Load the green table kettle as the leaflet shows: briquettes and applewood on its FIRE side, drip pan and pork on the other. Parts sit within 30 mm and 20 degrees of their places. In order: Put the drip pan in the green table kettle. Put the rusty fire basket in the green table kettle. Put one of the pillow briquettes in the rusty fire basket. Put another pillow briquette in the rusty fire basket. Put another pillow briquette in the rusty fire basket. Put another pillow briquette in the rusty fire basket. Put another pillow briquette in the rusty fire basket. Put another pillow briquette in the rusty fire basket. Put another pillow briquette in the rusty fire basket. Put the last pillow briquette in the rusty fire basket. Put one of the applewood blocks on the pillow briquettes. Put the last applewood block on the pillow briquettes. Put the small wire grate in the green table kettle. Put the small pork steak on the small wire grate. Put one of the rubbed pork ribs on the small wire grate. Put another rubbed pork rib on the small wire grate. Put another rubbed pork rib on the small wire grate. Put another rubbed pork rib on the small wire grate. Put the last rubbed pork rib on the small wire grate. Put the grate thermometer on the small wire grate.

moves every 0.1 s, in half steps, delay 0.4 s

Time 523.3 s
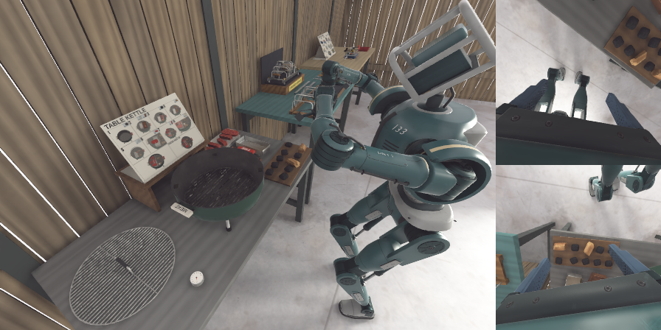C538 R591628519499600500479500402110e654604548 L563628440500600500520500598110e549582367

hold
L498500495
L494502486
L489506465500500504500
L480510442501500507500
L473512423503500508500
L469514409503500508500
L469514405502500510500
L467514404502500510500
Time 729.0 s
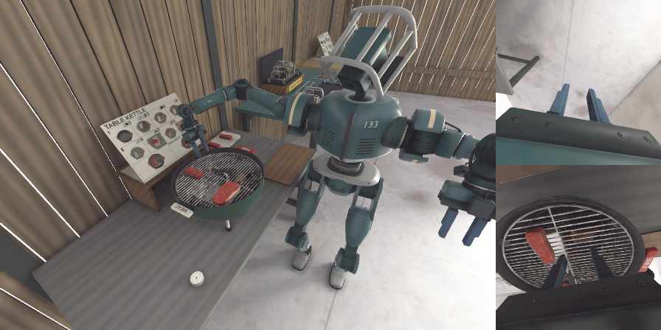C538 R437650474521597484550504586045e488590520 L613620325484595473585500447034e690598347

R507496612511492522500
R495496613510492523500e560498527
R484496613511494522500e547508522
R473498612511494522500
R465506606511494522500
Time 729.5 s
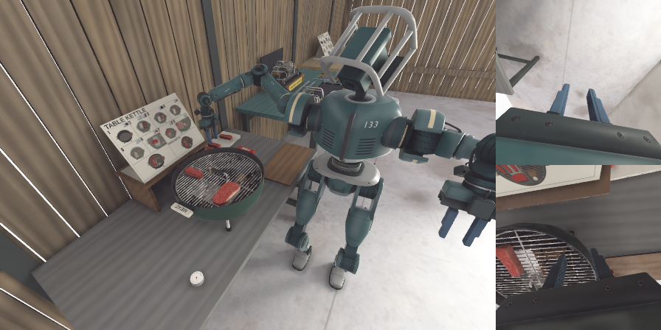C538 R445649503502600492544506590045e511579534 L613620325484595473585500447034e690598347

R459518600512494520500
R454536591511494517500
R451554580510494516500
R452570570508496515500
R455580564509496514500e469558499
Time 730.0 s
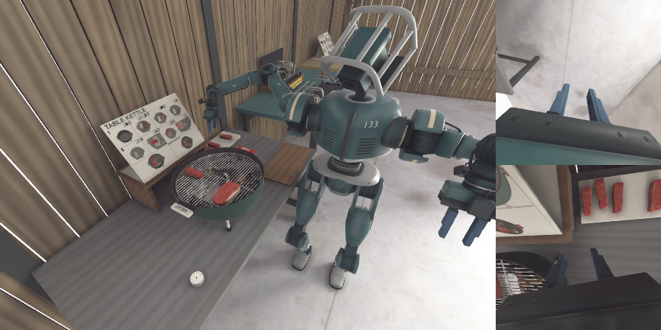C538 R439649533482598501537505593045e522581539 L613620325484595473585500447034e690598347

R455584560509496514500
R454586557507498513500
R455586556507498513500
R459584548508498511500
R467576537507498508500
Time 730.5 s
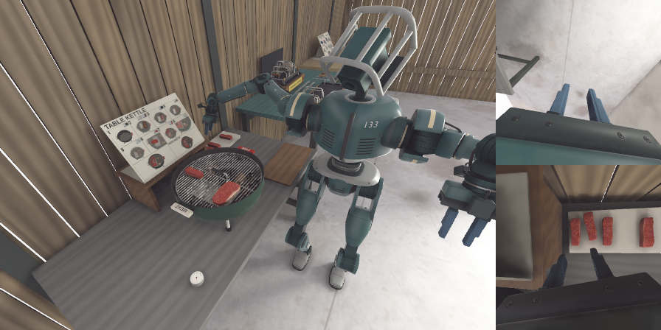C538 R428664552470595507532503595045e517592540 L613620325484595473585500447034e690598347

R475560523503498506500
R485540510
R492522503
hold
hold
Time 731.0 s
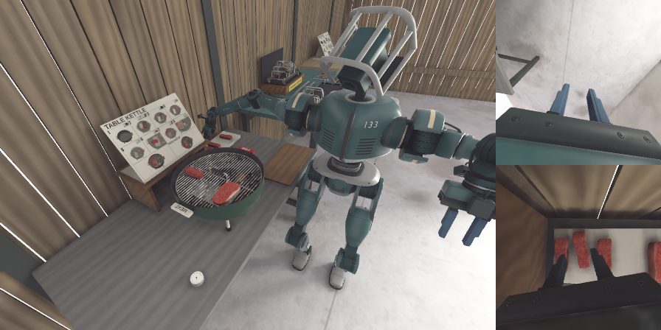C538 R417688566461591512529500596045e506610535 L613620325483595473585500447034e690598347

hold
R500508500500502500500
R499518502500504500500
R496528503500506500500
R496536503500508500500e491534482
R499536502e492538485
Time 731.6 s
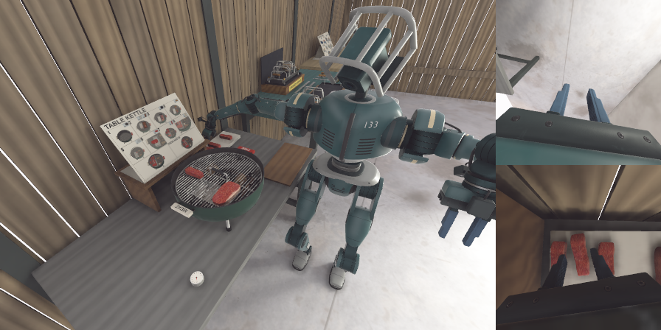C538 R416692567460591513529500596045e502615532 L613620325484595473585500447034e690598347

R502532501e494532486
R500528500e495528484
R501524498e493526487
R500520500
R500514500500500500493
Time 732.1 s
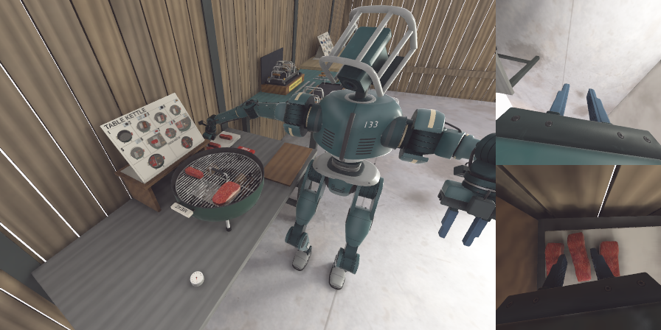C538 R415699568460590514534500594045e500622529 L613620325484595473585500447034e690598347

R499508497
R499504497
R498502499500500500493
hold
R500500500500500500493
